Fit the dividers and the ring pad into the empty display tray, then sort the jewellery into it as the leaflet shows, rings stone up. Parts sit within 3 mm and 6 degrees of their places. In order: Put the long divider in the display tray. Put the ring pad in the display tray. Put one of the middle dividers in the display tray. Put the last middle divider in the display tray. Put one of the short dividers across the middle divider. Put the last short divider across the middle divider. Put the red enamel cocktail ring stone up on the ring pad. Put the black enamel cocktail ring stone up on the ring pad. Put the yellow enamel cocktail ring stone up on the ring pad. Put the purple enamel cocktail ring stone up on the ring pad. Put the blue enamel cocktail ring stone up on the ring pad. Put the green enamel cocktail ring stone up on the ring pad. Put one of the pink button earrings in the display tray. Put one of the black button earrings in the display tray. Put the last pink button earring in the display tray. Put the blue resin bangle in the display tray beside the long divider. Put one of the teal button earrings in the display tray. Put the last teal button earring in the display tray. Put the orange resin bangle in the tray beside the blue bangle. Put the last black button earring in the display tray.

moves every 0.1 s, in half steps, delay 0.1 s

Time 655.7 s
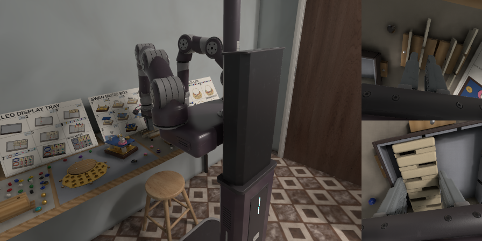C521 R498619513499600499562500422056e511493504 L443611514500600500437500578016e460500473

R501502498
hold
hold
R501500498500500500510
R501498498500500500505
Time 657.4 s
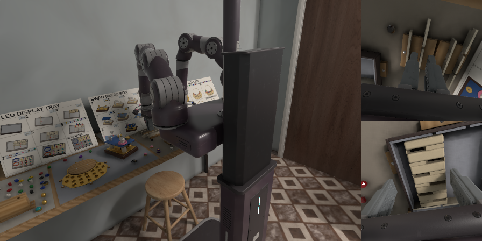C521 R496617516500600499562499422094e511493504 L443611514500600500437500578016e460500473

R496508507
R492502510
R490498511
R491498510
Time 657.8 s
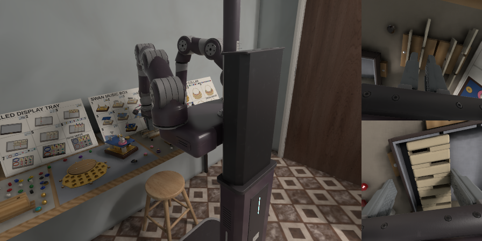C521 R495619518500600499562500422094e510494506 L443611514500600500437500578016e460500473

R493498508
R496498505
R497498501
hold
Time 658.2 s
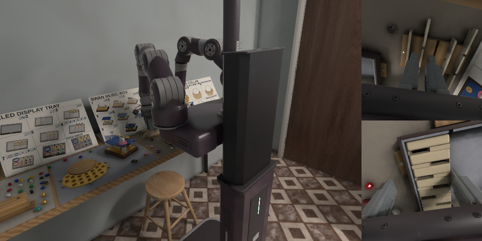C521 R493619520499600499562500422094e510495506 L443611514500600500437500578016e460500473

R503496497
R504490493
R504470493
R504456493
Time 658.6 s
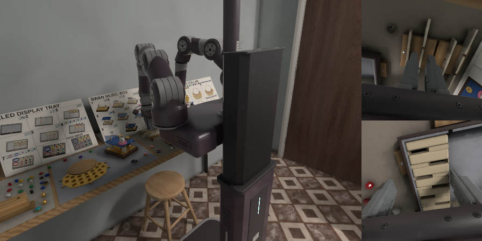C521 R494617519499600499562500422094e511492505 L443611514500600500437500578016e460500473

R504466495
hold
hold
R500498500
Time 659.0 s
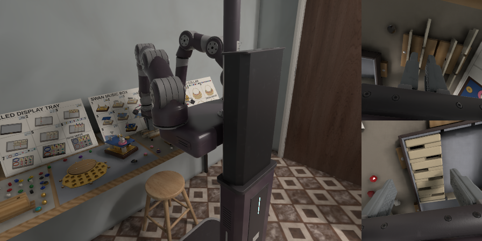C521 R494612518499600499562500422094e513489504 L443611514500600500437500578016e460500473

L501500498
R501488498 L501504498
R503480499 L501510498
R501476498 L503516499
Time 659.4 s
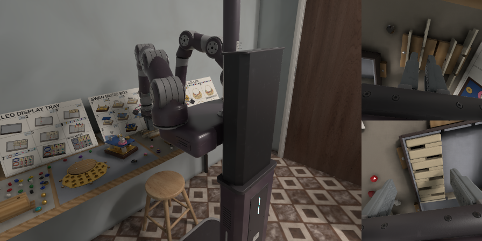C521 R494611519499600499562500422094e514487503 L443612514500600500437500578016e460501474

R501478498 L503520499
R501486498 L501516498502500501500
L500512500
R501498498 L501506498
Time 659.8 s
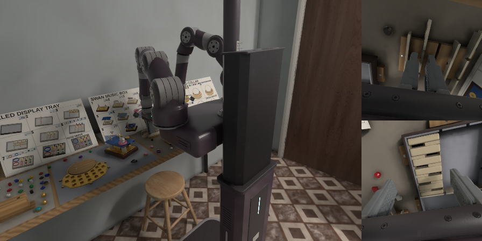C521 R494607519499600499562500422094e515485502 L443616514500600501437500578016e459504475

hold
L501498498
L501498498500502500484
hold
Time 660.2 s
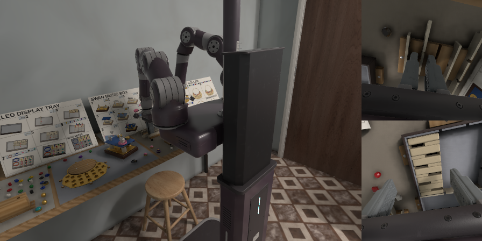C521 R494607519499600499562500422094e515485502 L443617514500600501437500578016e459504475

hold
hold
hold
hold
hold
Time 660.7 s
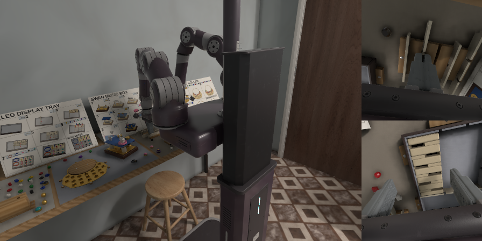C521 R494607519499600499562500422094e515485502 L443617514500600501438500578003e459504475

hold
R503498499 L502498501
hold
L503498499
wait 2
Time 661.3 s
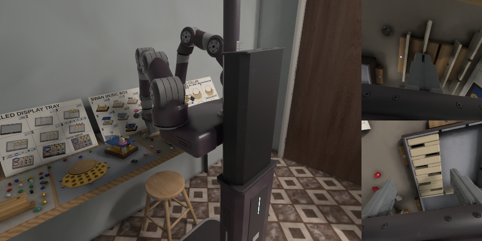C521 R494607519499600499562500422094e515485502 L444617515500600501438500578003e460504475

R522490505500518500500 L501490498
R546480515500538500500e525478514 L503480499e501496496
R568470522500558500500 L507464498
R586466528500574500500 L513452498
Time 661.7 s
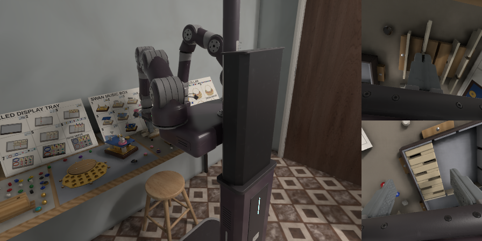C521 R502603522499600499540500409094e521480504 L444613514500600501438500578003e460502473

R598462530501582498500 L533454496499500502500
R601460531501584498500 L557462493
R599458532501584498500 L578476492497500501500
R599458532499584497500 L592488490
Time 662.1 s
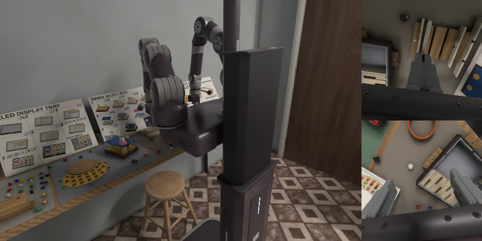C521 R523595529498600500480500402094e537473506 L455605514499600500438499578003e468494471

R599460532499584497500 L598494490497500501500
R599460532501586498500 L600496491
R595460531501584496500 L599496488497500501500
R592460528499578496500 L596496489
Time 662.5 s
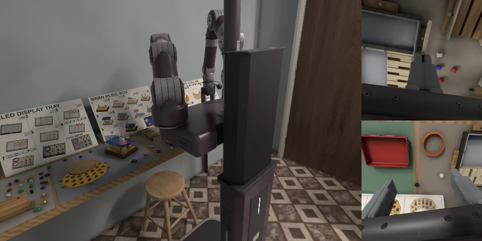C521 R544587536499600500426499433094e551467504 L477604512497600499438499578003e482491472

R577466523499566497500 L596496489498500499500
R556476516501548498500 L592498490498500499500
R529486509501526498500 L573508490498500499500
R510494503 L551520493498500499500
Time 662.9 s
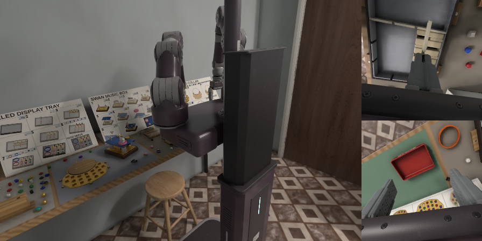C521 R556582540499600500407499464094e558465503 L496604511496600498438499578003e494491471

L527526496
L509524497
R499498497501500498500 L501514498
hold
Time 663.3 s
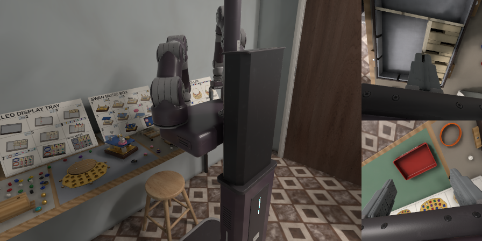C521 R556582540500600500407500464094e558465503 L499609511496600497438500578003e496495473

hold
hold
L499504496
L499508496
L499508496
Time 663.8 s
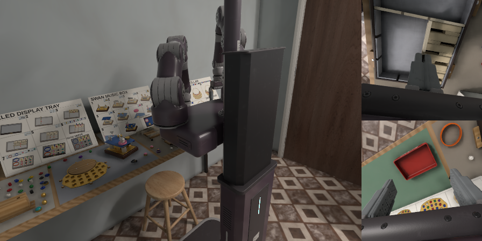C521 R556582540500600500407500464094e558465503 L499610510496600497438500578003e496496473

L499506497
L496504501
L494504504
R501498498 L494502504499498502500
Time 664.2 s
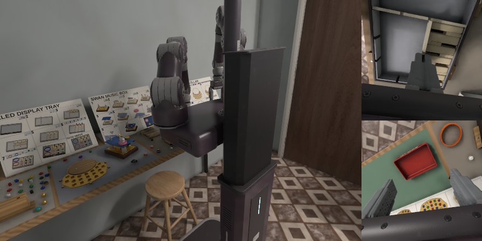C521 R556582540500600500407500464094e558465503 L499611511497600498438500579003e495497474

hold
L501502496
L504504493501496503500
L504508493503498497500
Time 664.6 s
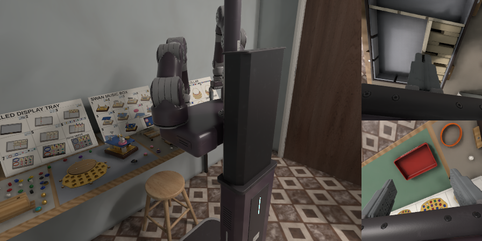C521 R556582540500600500407500464094e558465503 L499611511497600498437500578003e496496474

L502510494504500493500
L500512494
L498514493500500500500
L498514493
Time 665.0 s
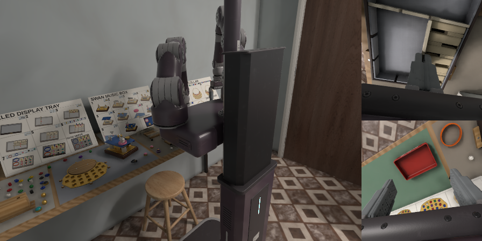C521 R556582540500600500407500464094e558465503 L499613511501600501436500577003e495497474

L497512495
L495508496497506501500
L494506498497508501500
L494504498499506502500
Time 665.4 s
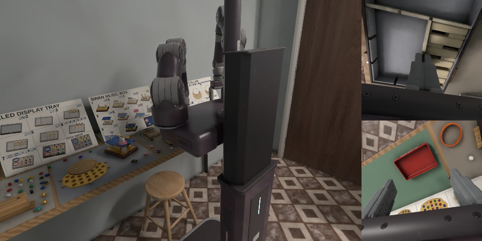C521 R556582540500600500407500464094e558465503 L499615511502600501438500579003e494498474

hold
L497502497499500502500
L499504496499496502500
hold
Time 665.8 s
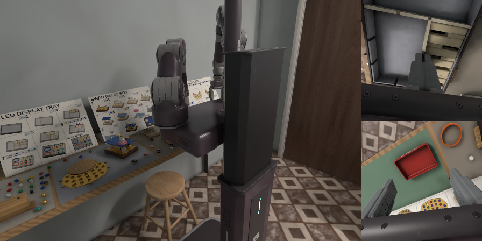C521 R556582540500600500407500464094e558465503 L499615511501600502438500578003e494498474

L497504495
hold
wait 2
L497500497
L497498497
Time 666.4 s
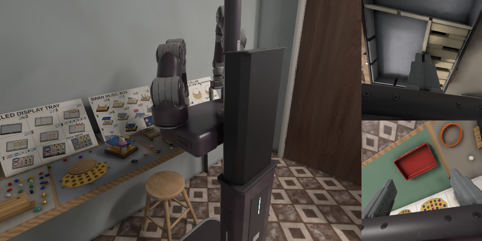C521 R556582540500600500407500464094e558465503 L499615511501600502437499578003e494498474

L497496495499502502500
L497496495499502502500
L497498495497500503500
L499498497496500505500
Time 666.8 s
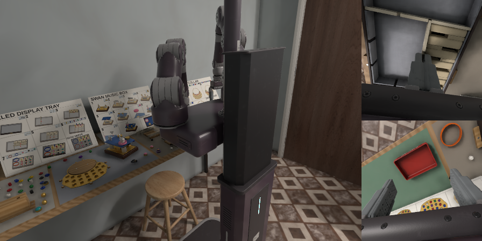C521 R556582540500600500407500464094e558465503 L499615510500600501438499578003e495498474

hold
hold
hold
L501500498500498500500
L501500498497498501500
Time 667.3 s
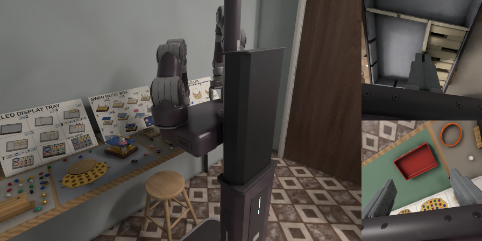C521 R556582540500600500407500464094e558465503 L498615510498600499438499578003e495498475

L501500498497502501500
L501502498499504502500
L501502496499502502500
L501500498499500504500
